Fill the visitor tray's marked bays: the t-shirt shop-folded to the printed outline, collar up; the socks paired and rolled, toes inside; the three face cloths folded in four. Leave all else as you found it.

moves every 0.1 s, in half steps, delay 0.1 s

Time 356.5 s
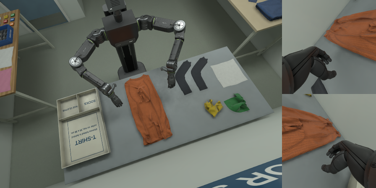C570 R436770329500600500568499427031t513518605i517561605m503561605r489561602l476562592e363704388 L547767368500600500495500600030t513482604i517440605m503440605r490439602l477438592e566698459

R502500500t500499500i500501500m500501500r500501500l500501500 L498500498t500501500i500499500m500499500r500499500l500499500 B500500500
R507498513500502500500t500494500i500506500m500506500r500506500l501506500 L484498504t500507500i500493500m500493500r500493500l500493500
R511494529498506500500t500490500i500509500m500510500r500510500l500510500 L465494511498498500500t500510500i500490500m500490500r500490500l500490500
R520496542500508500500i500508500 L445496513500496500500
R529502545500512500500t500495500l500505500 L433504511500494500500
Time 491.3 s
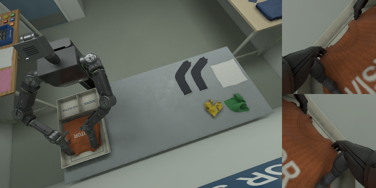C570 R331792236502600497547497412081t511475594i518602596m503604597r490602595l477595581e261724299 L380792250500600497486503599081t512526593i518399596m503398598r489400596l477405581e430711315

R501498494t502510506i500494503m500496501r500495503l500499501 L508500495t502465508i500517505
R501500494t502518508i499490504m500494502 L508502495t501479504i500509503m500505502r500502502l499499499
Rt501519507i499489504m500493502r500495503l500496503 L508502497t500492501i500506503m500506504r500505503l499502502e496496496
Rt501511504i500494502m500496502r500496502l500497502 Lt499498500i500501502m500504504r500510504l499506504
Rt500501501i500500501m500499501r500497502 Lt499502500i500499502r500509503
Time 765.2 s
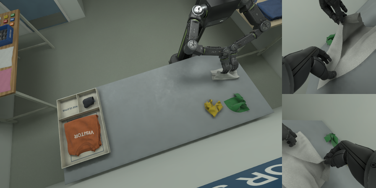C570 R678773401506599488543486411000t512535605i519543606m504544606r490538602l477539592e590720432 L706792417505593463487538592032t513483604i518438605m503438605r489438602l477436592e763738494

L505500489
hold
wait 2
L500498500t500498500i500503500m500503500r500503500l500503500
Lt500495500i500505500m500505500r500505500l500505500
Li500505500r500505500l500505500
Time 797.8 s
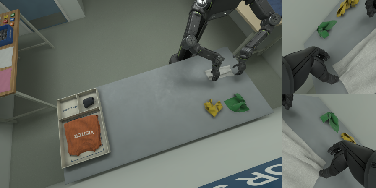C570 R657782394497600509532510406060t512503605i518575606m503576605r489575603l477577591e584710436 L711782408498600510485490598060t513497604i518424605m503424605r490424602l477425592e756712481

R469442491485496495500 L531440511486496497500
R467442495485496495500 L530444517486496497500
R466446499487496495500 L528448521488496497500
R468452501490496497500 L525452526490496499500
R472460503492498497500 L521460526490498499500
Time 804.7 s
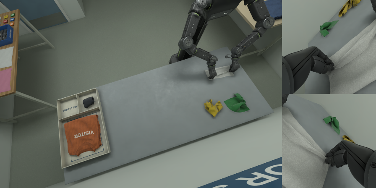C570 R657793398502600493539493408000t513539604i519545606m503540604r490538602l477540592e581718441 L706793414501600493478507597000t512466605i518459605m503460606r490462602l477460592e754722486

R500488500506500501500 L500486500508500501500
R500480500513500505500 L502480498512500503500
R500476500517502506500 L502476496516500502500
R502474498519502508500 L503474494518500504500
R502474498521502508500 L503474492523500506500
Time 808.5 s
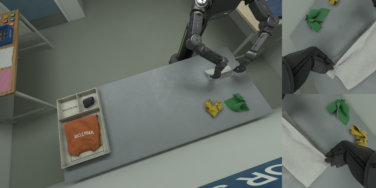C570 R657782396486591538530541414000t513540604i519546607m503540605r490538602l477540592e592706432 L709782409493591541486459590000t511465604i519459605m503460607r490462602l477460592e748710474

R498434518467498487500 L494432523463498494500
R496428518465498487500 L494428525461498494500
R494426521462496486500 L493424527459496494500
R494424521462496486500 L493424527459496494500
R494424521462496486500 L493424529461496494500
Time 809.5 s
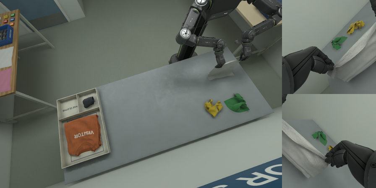C570 R656751402505599487537486408000t513540604i519546607m503540604r490538602l477540592e570696438 L706751417503599486481514597000t511465604i519459605m503460606r490462602l477460592e765701486

R489428531471494487500 L488428537467498495500e505420489
R489434531473492489500 L490434537471502495500e500382480
R487442531479494490500 L491440535477504494500e490368481
R489454531483494492500 L493452531483504496500e485382485
R493464527487496493500 L495464527488504497500e481402490
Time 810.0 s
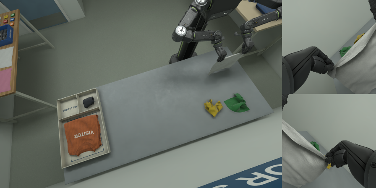C570 R654735409516593466539462416000t513540604i519545606m503540604r490538602l477540592e562694442 L703735425506592462483538591000t511465604i518459605m503460606r490462602l477460592e766683485

R496478517 L498478518e483436494
Le490468497
hold
hold
hold
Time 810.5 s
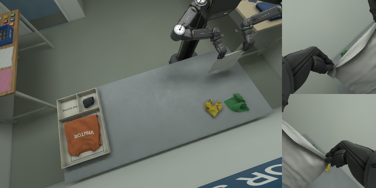C570 R653732411518591462539458418000t513540604i519545606m503540604r490538602l477540592e560693444 L703732427507591458484542589000t511465604i518459605m503460606r490462602l477460592e763670483

hold
hold
hold
hold
hold
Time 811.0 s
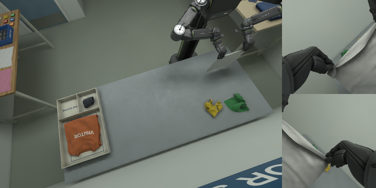C570 R653732411518591462539458418000t513540604i519545606m503540604r490538602l477540592e560693444 L703731427507591459484542589000t511465604i518459605m503460606r490462602l477460592e763670483

hold
hold
hold
hold
hold
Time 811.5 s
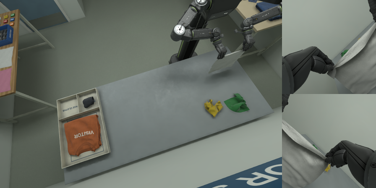C570 R653732411518591462539458418000t513540604i519545606m503540604r490538602l477540592e560693444 L703732427507591459484542589000t511465604i518459605m503460606r490462602l477460592e763670483

hold
hold
hold
hold
hold
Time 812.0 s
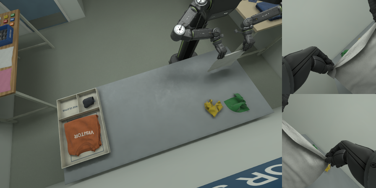C570 R653732411518591462539458418000t513540604i519545606m503540604r490538602l477540592e560693444 L703732427507591459484542589000t511465604i518459605m503460606r490462602l477460592e763670483

hold
hold
hold
hold
hold
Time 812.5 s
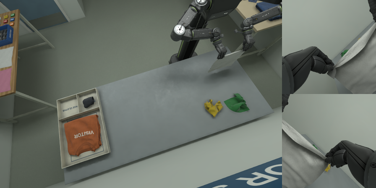C570 R653732411518591462539458418000t513540604i519545606m503540604r490538602l477540592e560693444 L703732427507591459484542589000t511465604i518459605m503460606r490462602l477460592e763670483

hold
L500500502
R502506498 L502506498
R503514492 L503514492
R504522483502500502500 L507522485502498500500
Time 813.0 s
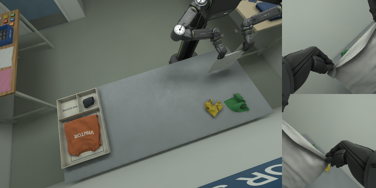C570 R653732411518591462539458418000t513540604i519545606m503540604r490538602l477540592e560693444 L703732427507591459484542589000t511465604i518459605m503460606r490462602l477460592e763670483

R508528477504502502500 L510528479504498502500
R509530471506502503500 L511530471506496501500
R513530465506504503500 L513532465506498501500
R512528461 L514530460506498501500e491508489
R514526456504502502500 L516526456506498501500
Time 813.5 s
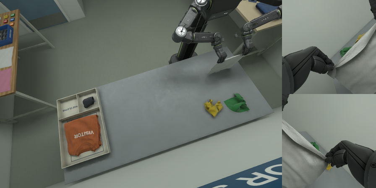C570 R655739404516592465539462416000t513540604i519545606m503540604r490538602l477540592e563695442 L705739421507592462482538591000t511465604i518459605m503460606r490462602l477460592e763674482

R516524454506502501500 L516522454506498501500
R515522452506502501500 L516522454506498501500
R515520452506502503500e530496481 L515522452506498501500
R515520452506502503500 L517522452506498501500
R515520452504502504500 L515520452506498501500e480506482
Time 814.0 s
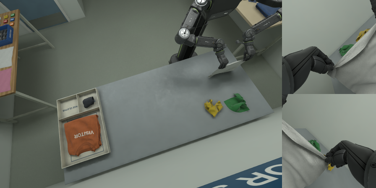C570 R658744395514594469538466414000t513540604i519546606m503540604r490538602l477540592e569697439 L708744411506594467481534592000t511465604i519459605m503460606r490462602l477460592e761676479

R515520452504504502500 L516522454506498501500
R514522454504502502500 L516524456506498501500
R514524456506502501500 L516526456506498501500
R514528456 L516528458
R514532458504500502500 L514530458504500502500
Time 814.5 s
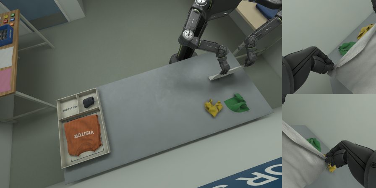C570 R662749385511596473538471412000t513540604i519546607m503540604r490538602l477540592e575697435 L711749401506596472479529593000t511465604i519459605m503460606r490462602l477460592e757678476

R512534461504500502500 L512534461504500502500e476518480
R512536463506500503500e537508488 L512536463504500502500
R511538465e541508488 L511538465506500501500
R511538467504500504500e541510490 L511540469506500501500
R509542471506500501500e539516492 L511542471506500501500
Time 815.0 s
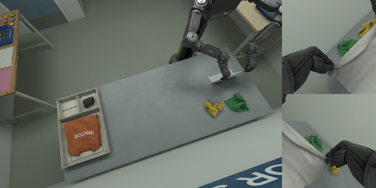C570 R665758375509597477538476411000t513540604i519546607m503540604r490538602l477540592e583700433 L714758391505597477478524595000t511465604i519459605m503460606r490462602l477460592e753682472

R509542473506500501500 L509544473506500501500
R508542477506500503500 L510542477506500501500
R506540479506500503500 L508540481506500501500
R505534485 L507532485
R503526490502502502500 L503526490504500502500
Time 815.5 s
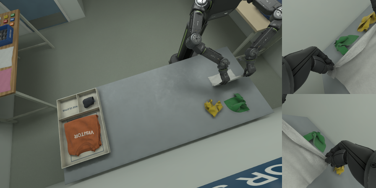C570 R667768369507598483539481410000t513540604i519546607m503540604r490538602l477540592e591703432 L716768385504598482478519596000t511465604i519459605m503460607r490462602l477460592e748688469

L502514496
R500506500 L500506500
R498500502500500500500
hold
hold
R497498508504500502500 L499500510502500500500
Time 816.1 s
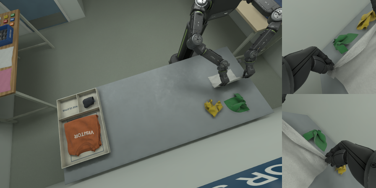C570 R667771368507598483538482409000t513540604i519546607m503540604r490538602l477540592e593705432 L716771384503599483478517596000t511465604i519459605m503460607r490462602l477460592e746690468

R496498517506498503500 L496500520506498501500e504504502
R493500527511498505500 L493500531512498503500e513506509
R489500533515498507500 L490500537517498504500
R488504539519498508500 L486504544518498504500
R486506544521498508500 L485506548520498504500
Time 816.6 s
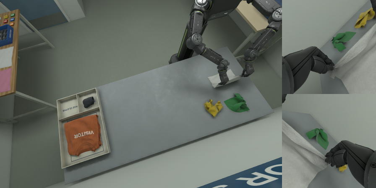C570 R666771372504599489540488409000t513540604i519546607m503540604r490538602l477540592e592703432 L715771388502599489477511597000t511465604i519459605m503460607r490462602l477460592e748691469

R486512546521496510500 L485512550522498504500
R486518546521496510500e502488496 L487518550525498506500
R486524544523498510500e508492495 L487524548525498506500
R488526541523498510500 L486528546525498506500
R488528539521498510500 L486530544523498506500
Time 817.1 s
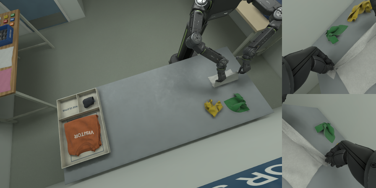C570 R663774381497600505542505409000t513541604i519546607m503540605r490538602l477540592e590701431 L712774399498600505475494597000t511465604i519459605m503460607r490462602l477460592e749690469

R488532537521498510500t507538472 L488532541521498506500e489510493
R489534533519498510500 L490532537521498506500
R493532529517498508500 L491530533518498504500
R494526523513498507500 L493526527515498505500
R494520519511498505500 L494522521510498503500
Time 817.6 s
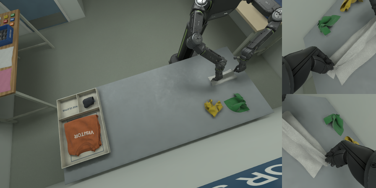C570 R660782389490598520542522412000t513541604i519546607m503541605r490538602l477540592e592703431 L709781408494598521474478594000t511465604i519459605m503459607r490462602l477460592e747691469

R495512513
L499506508504500500500
L500500504502500500500
hold
L500498502
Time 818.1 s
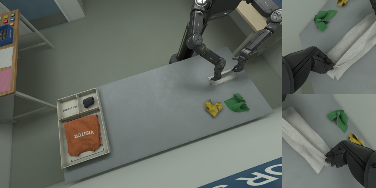C570 R659784392488596524542527413000t513541604i519546607m503541605r490538602l477540592e593704432 L708785410492596526474473593000t511465604i519459605m503459607r490462602l477460592e747693469

R500498500
R502492496498500500500 L502492498498500500500
R503484492496500498500 L503484494494500499500
R505476485494500497500 L505476485492500497500
R504470482491500495500 L506470481490500497500
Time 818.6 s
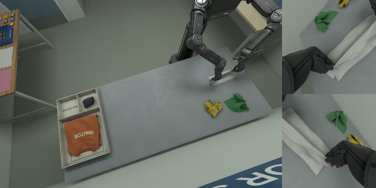C570 R660783390489597523542525413000t513541604i519546607m503541605r490538602l477540592e593703432 L708783409492597525474474593000t511465604i519459605m503459607r490462602l477460592e747693469

R506466477487500495500 L508466475488500497500
R507462471485500493500 L509462473485500495500
R509460469483500494500 L511460469483500496500
R509460467483500492500 L511460469482500496500
R511462467481500492500 L513462467479500494500e498486496
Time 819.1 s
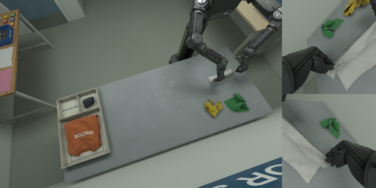C570 R662776385493599514543516411000t513541604i519546607m503541605r490538602l477540592e592701431 L710776403495599516473483595000t511465604i519459605m503459607r490462602l477460592e748690469

R511464465481500490500e502488498 L513464465479500494500e497486494
R512474463481500492500 L514474462479500494500e494492497
R512484459483500492500 L514486460482500496500
R514504456485500493500 L516504458483500496500
R514516456487500493500 L514518456485500495500
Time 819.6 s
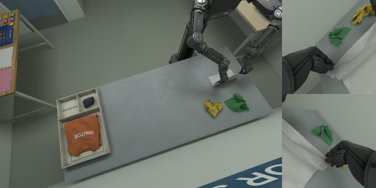C570 R665770375500600500544500410000t513541604i519546607m503541605r490538602l477540592e592699431 L713770393499600500473500596000t511465604i519459605m503460607r490462602l477460592e747687469

R509526469 L511526469
R503528490 L505528489
R494524517500500502500 L496524517502500500500
R488522539506500503500 L488524539508500503500
R485524548511500505500 L485524550512500503500
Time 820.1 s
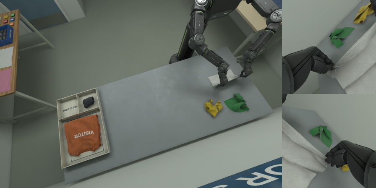C570 R666775371501600496544496410000t513541604i519546607m503540605r490538602l477540592e596703431 L714775389501600496473504596000t511465604i519459605m503460607r490462602l477460592e745692467

R485526548513500507500 L487526548515500505500e504504504
R486530542515500507500 L488530543515500505500e498506498
R488534539515500507500 L490532539517500504500
R488534537515500507500 L488534537517500504500
R488534537515500509500e508506501 L488534537517500504500
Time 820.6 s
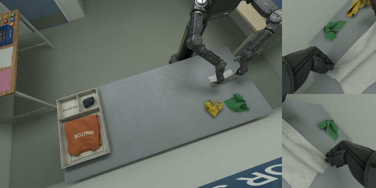C570 R663782380497600506544507410000t513541604i519546607m503541605r490538602l477540592e593705432 L711782399498600507473492596000t511465604i519459605m503460607r490462602l477460592e746694468

R489532535515500509500e514504499 L489532535517500504500
R491528531515500507500 L491530533515500505500
R493524527513500505500 L495524527512500503500
R494518521508500503500 L494518521508500503500
R495510513504500504500 L497510514
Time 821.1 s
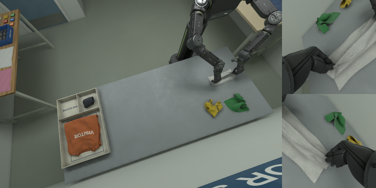C570 R661788387492598516543518411000t513541604i519546607m503541605r490538602l477540592e594706432 L709788406495598517473482595000t511465604i519459605m503459607r490462602l477460592e745697468

R497504508502500502500
R498500504 L500500504
hold
hold
R500490500498500500500 L500490502
R500478498496500498500 L502478500496500498500
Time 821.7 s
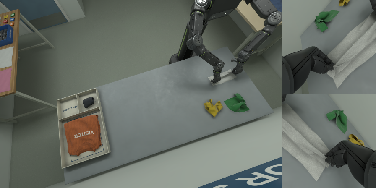C570 R660790388491598518543520412000t513541604i519546607m503541605r490538602l477540592e594707432 L709790407494598519473480594000t511465604i519459605m503459607r490462602l477460592e745697468

R502466496492500497500 L504466496492500497500
R503458492489500495500 L503458492490500497500
R505452487489500495500 L507454487488500497500
R506452481487500493500 L506452483488500497500e506472499
R508452475487500493500 L510452477485500495500
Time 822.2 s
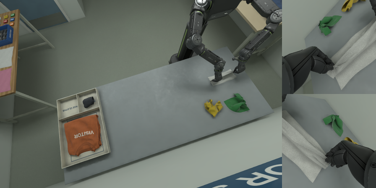C570 R661783386493599513543514411000t513541604i519546607m503541605r490538602l477540592e591704432 L709783405495599514473485595000t511465604i519459605m503460607r490462602l477460592e747694469

R509454471485500493500 L511454471485500495500
R511456465485500493500 L513456465485500495500
R512460461485500493500 L514460460485500495500
R514468456485500493500e518490494 L516468456483500496500
R514478454485500493500 L516478454483500496500
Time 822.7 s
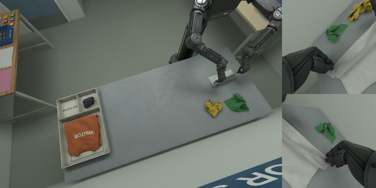C570 R663773379499600502544503410000t513541604i519546607m503541605r490538602l477540592e590702431 L712773398499600503473496596000t511465604i519459605m503460607r490462602l477460592e748689469

R514492454485500493500 L516494454483502496500
R514506456487500493500 L516506454485502495500
R514518458487502493500 L516518454485502495500
R514524458487502493500 L516524454486502497500e471532489
R512530461487502495500 L516530456488502497500
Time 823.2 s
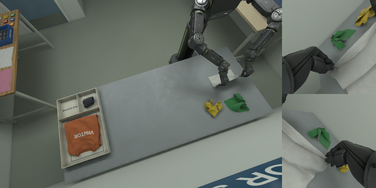C570 R666772369503600494543493410000t513541604i519546607m503540605r490538602l477540592e596703431 L715772388502600493473507596000t511465604i519459605m503460607r490462602l477460592e745692467

R510532463489502495500 L514532460490502497500
R509534469492502497500 L511536469492502497500
R508536475492500497500 L510536475492500499500e470554497
R506532481 L508534483494500499500e474552501
R505526487496500498500 L505528489
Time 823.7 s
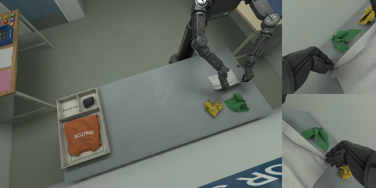C570 R669779360506599486542485410000t513541604i519546607m503540604r490538602l477540592e604709432 L718779377503599485475515596000t511465604i518459605m503460607r490462602l477460592e738700466

R501516494 L504518496
hold
L500500502498500500500
hold
hold
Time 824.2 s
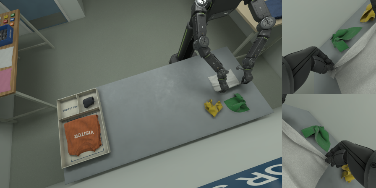C570 R670783357507599484542483411000t513541604i519546607m503540604r490538602l477540592e608712433 L719783375504599484475517595000t511465604i518459605m503460607r490462602l477460592e736705466

R497496510 L499496510500500500500
R496492517502500502500 L496494517502500500500
R492490525504500502500 L492490525506500501500
R491486531506500503500 L491488531508500501500
R488488537508500503500 L490488537510500503500
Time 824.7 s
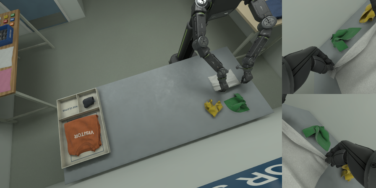C570 R670783359507599485542484411000t513541604i519546607m503540604r490538602l477540592e606711433 L719783377504599484475516595000t511465604i518459605m503460607r490462602l477460592e738704466

R488488541511500505500e475482494 L488490541510500503500
R486492546513500505500e475480494 L488492543512500503500
R484494546513500507500 L486494546512500503500
R486496546515500507500 L486496546514500503500
R484498546515500507500 L486496546515500505500
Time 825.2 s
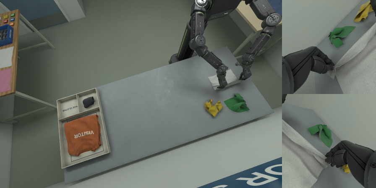C570 R667781367504600492542491410000t513541604i519546607m503540604r490538602l477540592e599707432 L716781385502600492474508596000t511465604i519459605m503460607r490462602l477460592e743700468

R486500546515500507500 L488500543515500505500e510484503
R486504544515500507500 L488504543515500505500
R488510541515498507500 L488510541517500504500
R488516539515498507500 L488514541517500504500
R488520539515498507500 L488520541517500504500
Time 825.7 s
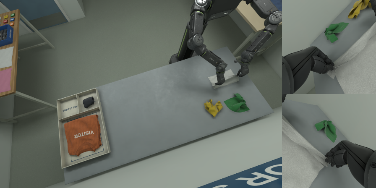C570 R664781377498600503542504409000t513541604i519546607m503541605r490538602l477540592e595705432 L713781395499600503474496596000t511465604i519459605m503460607r490462602l477460592e746697469

R488520537515500507500 L488520539515500505500
R488520537515500507500 L490522539515500505500
R488520537515500509500 L490520537514500503500
R489520535515500507500 L489520535514500503500
R491520533513500507500e508500499 L489518533514500503500
